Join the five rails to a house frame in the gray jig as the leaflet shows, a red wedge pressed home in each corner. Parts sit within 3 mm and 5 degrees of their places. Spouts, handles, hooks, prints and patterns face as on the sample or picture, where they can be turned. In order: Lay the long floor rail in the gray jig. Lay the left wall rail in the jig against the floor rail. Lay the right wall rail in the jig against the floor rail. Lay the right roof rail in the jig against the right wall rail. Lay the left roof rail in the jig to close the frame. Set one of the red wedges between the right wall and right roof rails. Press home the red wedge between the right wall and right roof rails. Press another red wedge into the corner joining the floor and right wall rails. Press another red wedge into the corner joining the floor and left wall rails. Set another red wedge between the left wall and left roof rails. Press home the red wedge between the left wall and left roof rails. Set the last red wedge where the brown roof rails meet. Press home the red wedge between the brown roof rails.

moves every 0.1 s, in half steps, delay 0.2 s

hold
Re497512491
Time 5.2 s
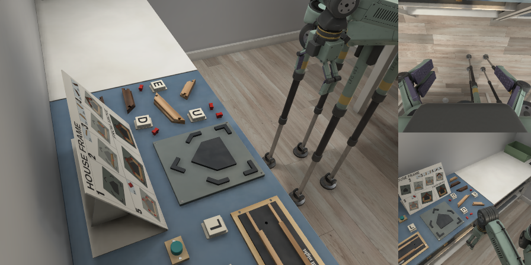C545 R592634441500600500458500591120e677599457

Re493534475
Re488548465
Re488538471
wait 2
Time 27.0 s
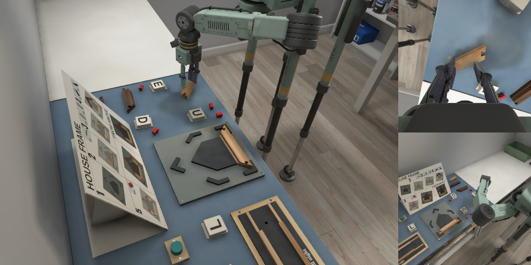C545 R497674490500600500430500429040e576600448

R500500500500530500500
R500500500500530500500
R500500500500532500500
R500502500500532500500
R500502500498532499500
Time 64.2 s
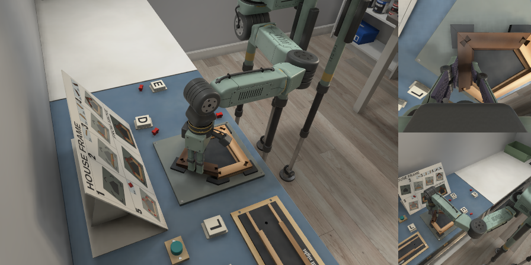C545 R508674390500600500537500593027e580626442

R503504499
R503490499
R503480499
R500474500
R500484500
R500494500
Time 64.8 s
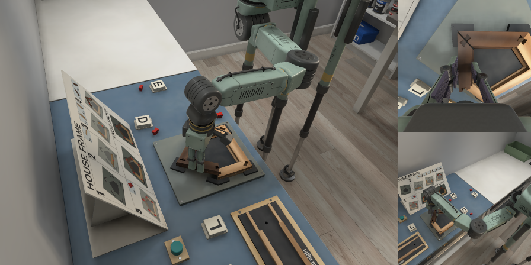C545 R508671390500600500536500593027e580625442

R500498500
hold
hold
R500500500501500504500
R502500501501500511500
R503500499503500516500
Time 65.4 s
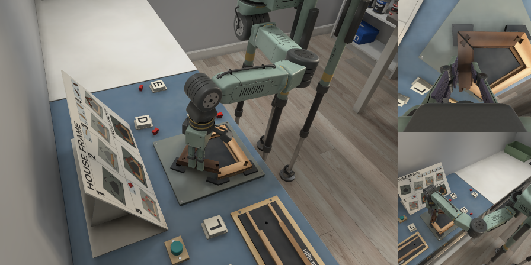C545 R508670390500600500536500593027e580625442

R503500499504500520500
R503500499505500518500
R502500501504500514500
R500504500e508502502
R500508500
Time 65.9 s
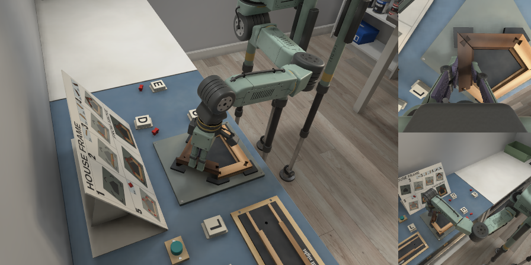C545 R509670390485599503536502593027e586630444

R502514501
R502520501
R500522500
R500520500
R500518500
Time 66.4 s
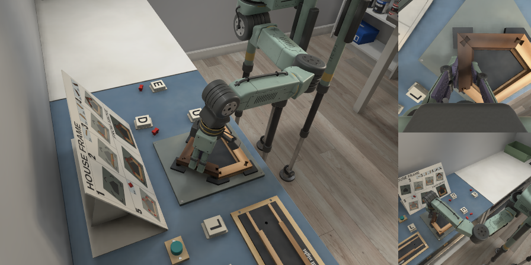C545 R509674390484599504536502593027e587631444

R500514500
hold
hold
R500502500500500500513
R500500500
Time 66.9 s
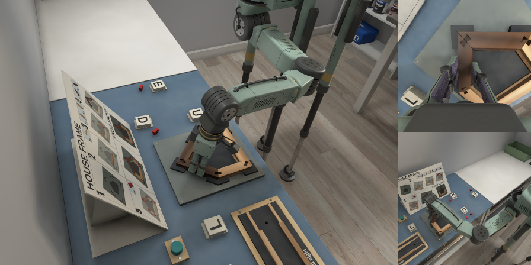C545 R509677390484599504536502593027e587633444

hold
hold
hold
hold
hold
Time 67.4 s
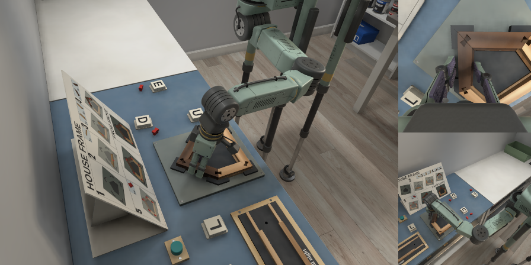C545 R509677390484599504536502593040e587633444

R500480500
R497456503
R481436519499504497500e488462498
R463432539499506496497e482454498
R443452562498508493500e474460496
R430480574499510491495
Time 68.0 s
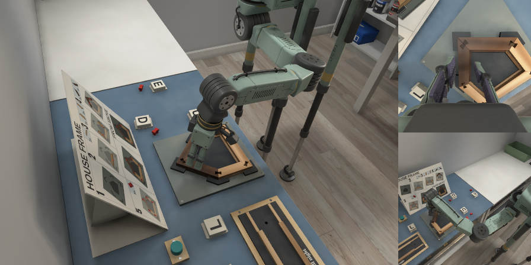C545 R505665394485599503538502592040e585626443

R423496583497514491500
R423500585497514491500e451490489
R423500585497512491500e444482491
R423502583499512491497e435480492
R427510580499512491500e433488493
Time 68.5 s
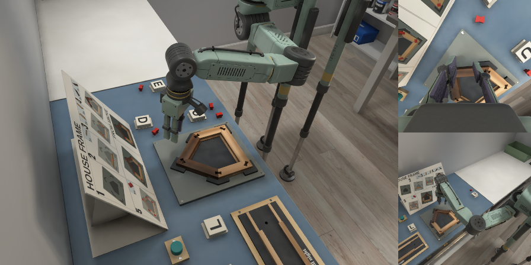C545 R484662417495600501549502587034e573621441

R433516573498510493500e435494494
R453532550497508495500
R478544524
R496542507
R500530500
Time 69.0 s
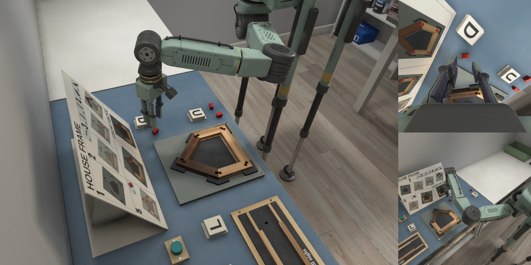C545 R472669430500600499555500584032e560621440

R501520498
R500512500
R500506500
R500504500
hold
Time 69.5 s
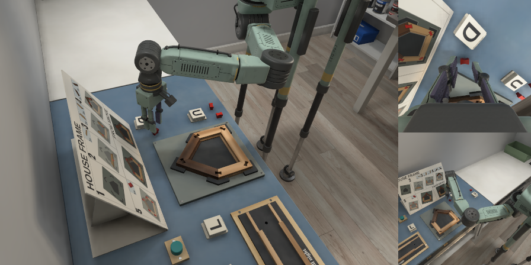C545 R471674430500600500555500584032e561624439

hold
hold
R500508500
R500516500
R500522500
R502522501
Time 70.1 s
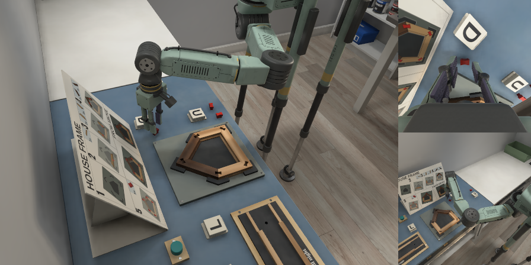C545 R471676430500600500555500584032e561625439

R503516499e500500500
R501508498500498500468
hold
R500502500
hold
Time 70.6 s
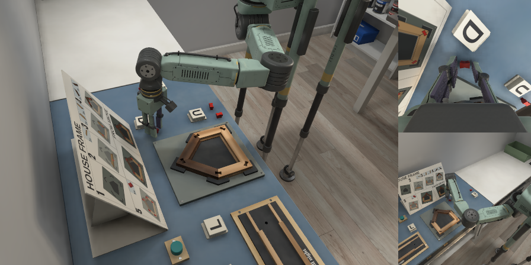C545 R472679430500600500554500584027e561626439

R500502500
hold
hold
hold
hold
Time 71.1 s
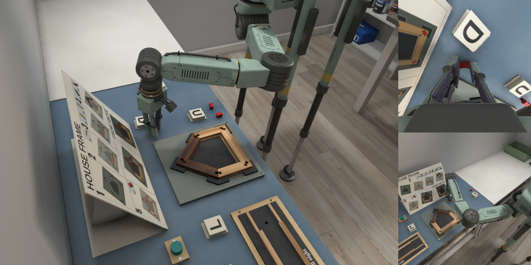C545 R472679430500600500554500584021e561626439

R500484500
R502464501
R509438499500502500500
R523424495500504500500e517464505
R550436487500508500500e544470508
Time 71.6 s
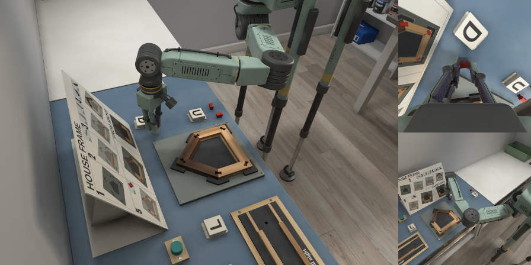C545 R473670430500600500555500584021e561624439

R578462480500512500500e566482510
R596484476501516498500e586494515
R598494475503516499500e591482523
R598500475501516498500e588478528
R591504477500514500500e579494527
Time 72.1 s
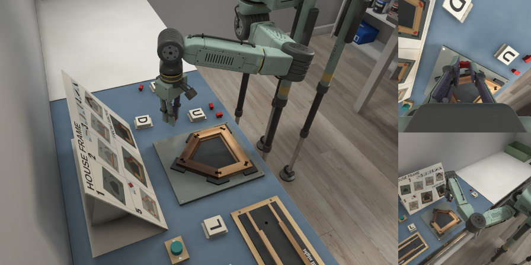C545 R494662424500600500564500577021e579618443

R564516485500510500500e555514518
R538528491e532516510
R514528496501502498500
R503518499
R498508499
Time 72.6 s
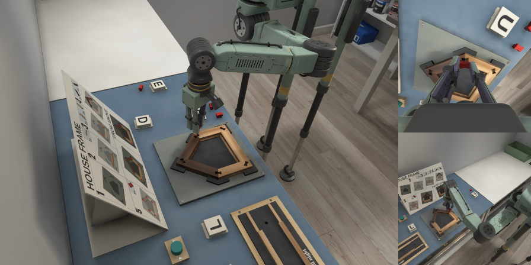C545 R507667421500600500569500572021e592619447

hold
R500502500
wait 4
R500502500
R500506500
R500512500
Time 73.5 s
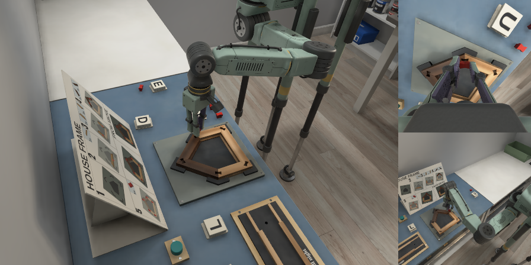C545 R506668421500600500569500572021e592620447

R500516500
R502518501
R502516501
R500514500
R500512500
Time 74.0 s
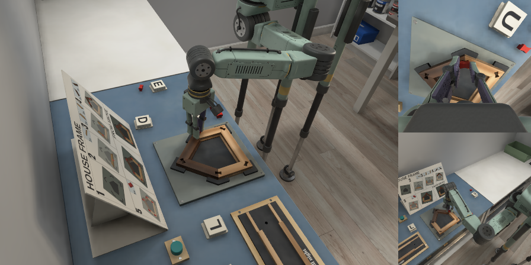C545 R507672421500600500569500572021e593622447

R500508500
R500504500
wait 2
R500516500
R500524500
R500526500
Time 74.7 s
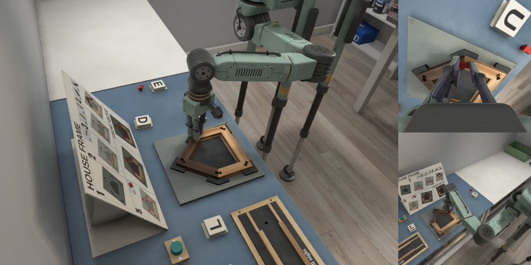C545 R507673421500600500569500572021e593623447

hold
R500514500
R500506500
R500504500
hold
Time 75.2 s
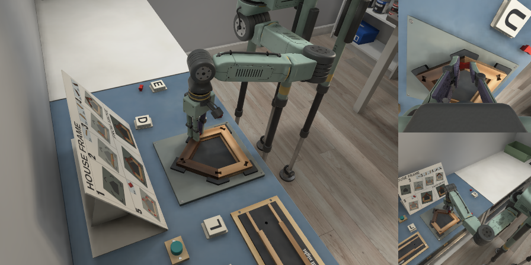C545 R507674421499600500569501572021e593624447

hold
R500502500500500500511
R500500500
hold
hold
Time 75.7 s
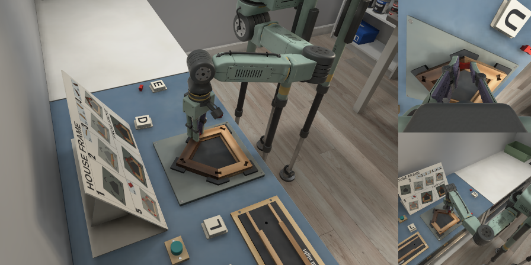C545 R507674421500600500569500572029e593624447

hold
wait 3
R500496500e498492499
R500492500e497486501
R500490500e497488501
R499494502500500500468e498500499
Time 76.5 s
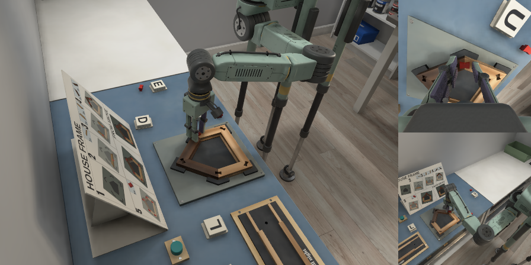C545 R507673421500600500569500572032e593622447

Re500498500
hold
R500502500
R500502500
R500504500
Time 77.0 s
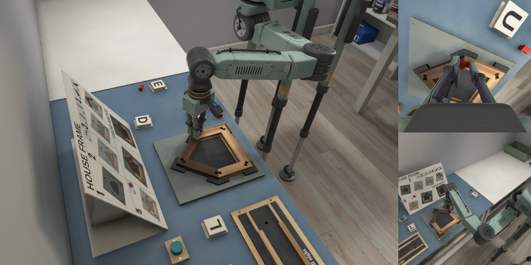C545 R506672422500600500569500572012e593622447

R500504500
R500506500
R500508500
hold
hold
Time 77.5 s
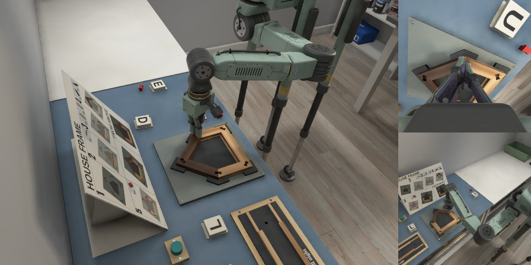C545 R506673422500600500569501572000e593622447

R500512500
R500520500
R500528500
R500534500
R501534498
R500530500
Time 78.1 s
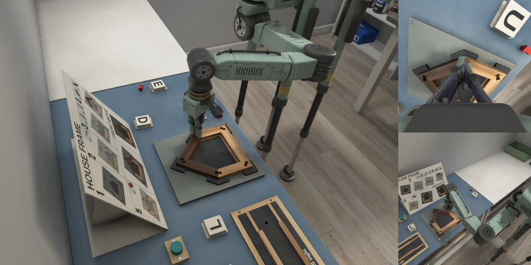C545 R507673422499600499569501572000e593623447

R500518500
R500506500
R500504500
hold
R500504500
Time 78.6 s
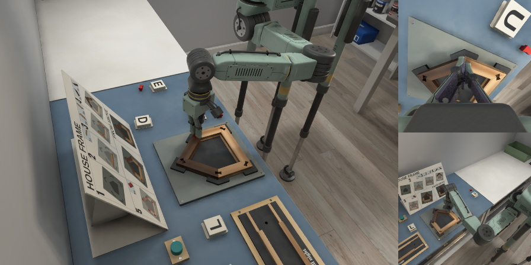C545 R506673422500600500569500572000e593623447

hold
R500500500
R500484500
R497464503500502500500e496478501
R482448524500510500500e484466499
R462450547500518500508e470466495
R445468567500524500500
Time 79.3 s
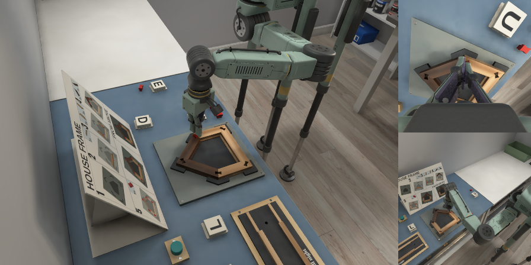C545 R506668422500600500570500572000e592619447

R436488576500528500509
R434500584500532500500e443498482
R434500584500532500504e438492484
R432500583500530500500e433492485
R431500585502530501504e425494487
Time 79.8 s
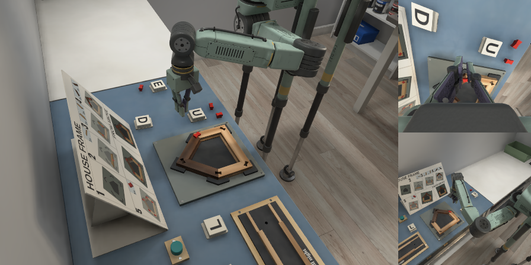C545 R489662443500600499587500550012e578616443

R431502585502532501500e421494490
R432502583502532501503e418496493
R432500583500532500500e415496496
R432500583500532500504e411494501
R432500583500532500500e408496506
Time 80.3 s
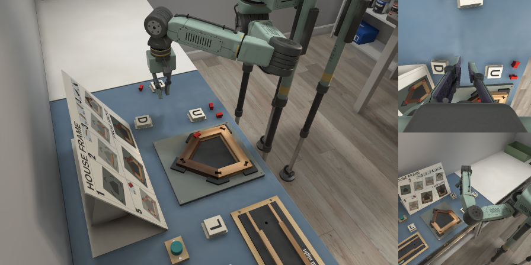C545 R473663463500600500596500527018e557614441

R432502583502530501503e408498511
R434508582502530501500e409502515
R441518574499528502500e417506518
R462534547499518502500e448514511
R483542522
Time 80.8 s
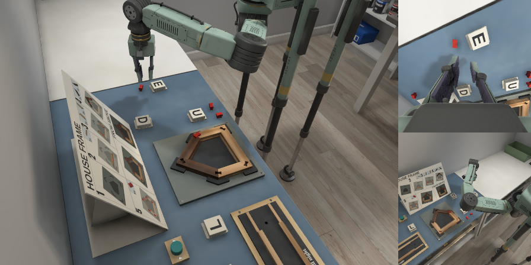C545 R454664486501600499600499496024e533614444

R494540505502502501500
R499530502
R500520500
R501512498
R501506498
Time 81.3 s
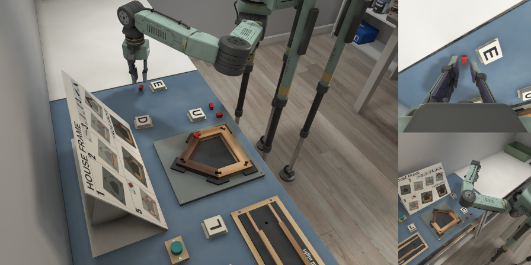C545 R452673489500600500600500493024e530619444

R500504500
hold
hold
hold
R500508500
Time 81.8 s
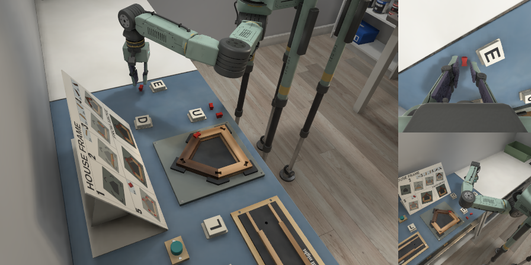C545 R452674489500600500600500493024e530619444

R500516500
R500522500
R500522500
R500516500
R498508499500500500476
hold
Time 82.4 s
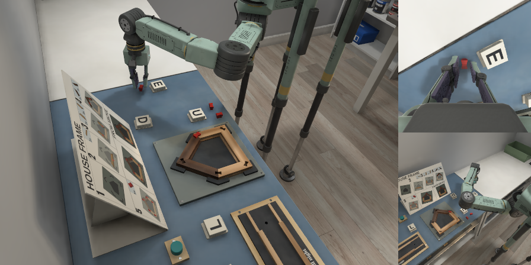C545 R452679489500600500600500493025e530622444

R500502500
hold
R500502500
hold
hold
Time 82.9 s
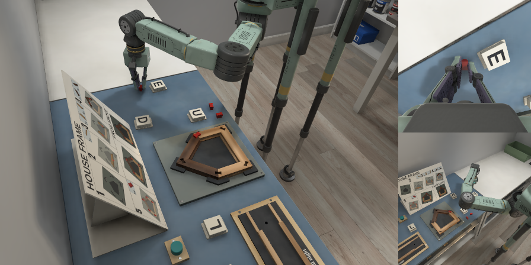C545 R451679489500600500600500493014e530622444

R500480500e501482503
R503456499500498500500
R514430490499492502500
R531418476500486500500
R555440459500476500500e566468491
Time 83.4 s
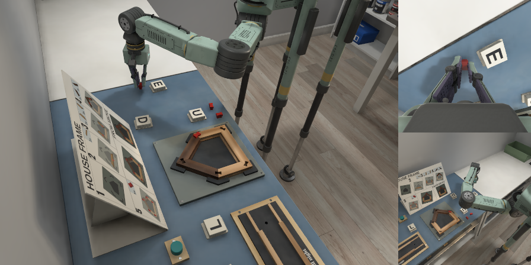C545 R452673489500600500600500494013e531617444

R574470444501466498500e590480487
R583492436501460498500e603492486
R586498435501458498500e608500490
R585500437501460498500e606500498
R585502437501460498500e606502504
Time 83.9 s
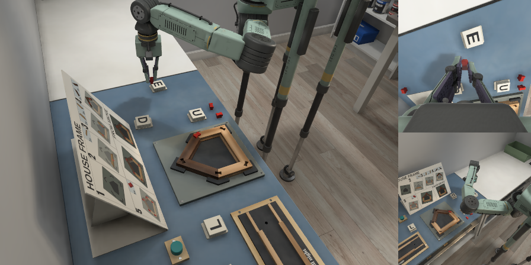C545 R468662476499600500598501521013e554613441

R583500436500460500500e601504511
R583500436500460500500e600506517
R584500432499460497500e598502523
R583500436499460497500e590504526
R583500436501460498500e589506530
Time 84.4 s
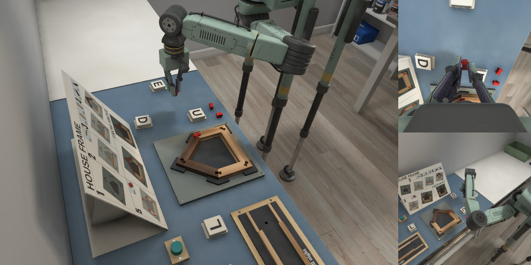C545 R491662459499600500584501555013e582615444

R583500436500462500500e583506535
R586500435500460500500e580508538
R585500437498460499500e571506539
R583500436499460497500e565502540
R580504439501462498500e554504536
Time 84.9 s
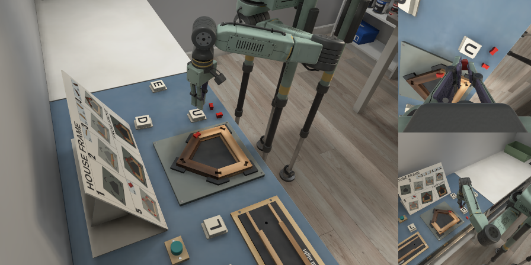C545 R515662441499600500556500583013e603617454

R558516455501472498500e540512525
R536528472498484499500e524514516
R514528488498494499500
R503518497
R500508500
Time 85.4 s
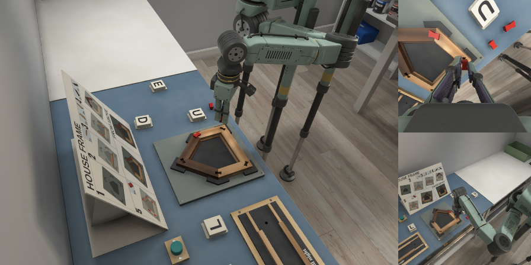C545 R528666431500600500537500593013e613620460

R499504502500500500500
hold
hold
hold
hold
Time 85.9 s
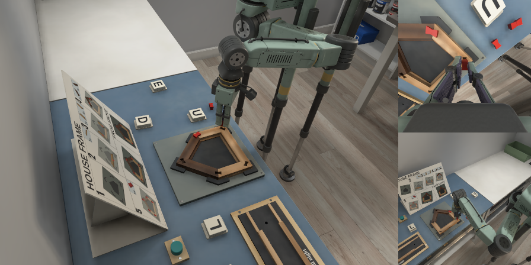C545 R528668431500600500537500593013e613620460

hold
R500502500
R499506497500502500500
R498512499
R500516500500502500500
R500518500
R500516500
R500514500
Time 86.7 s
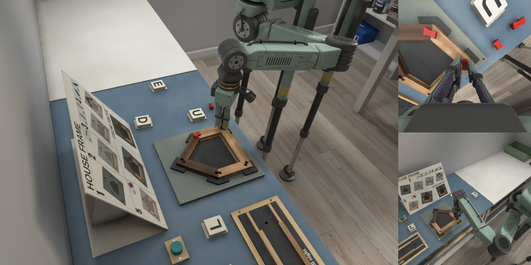C545 R528671431500600500538500592013e613622459

R500512500
hold
R500504500
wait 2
R500514500
R500522500
R500524500
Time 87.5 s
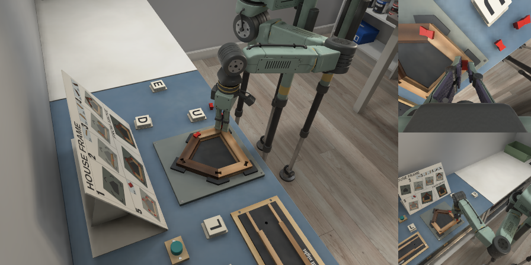C545 R528673431500600500538500592013e613624459

R500520500
R500514500e498500499
R500506500e498496499
R500504500e498498499
hold
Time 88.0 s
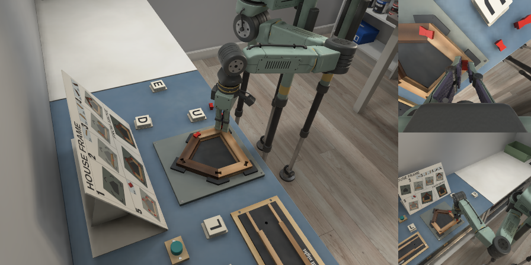C545 R528674431500600499538501592013e613623459

hold
hold
R500502500500500500512
R500500500
hold
hold
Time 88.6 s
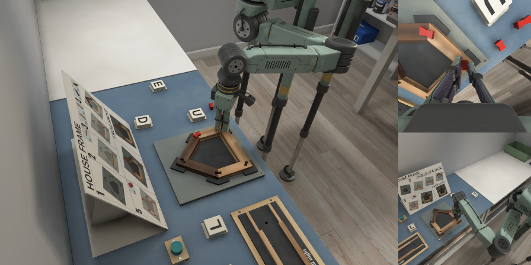C545 R528674431500600500538501592018e613623459

hold
hold
hold
R500480500
R499460504500498500500
R493448527500488500500e496464505
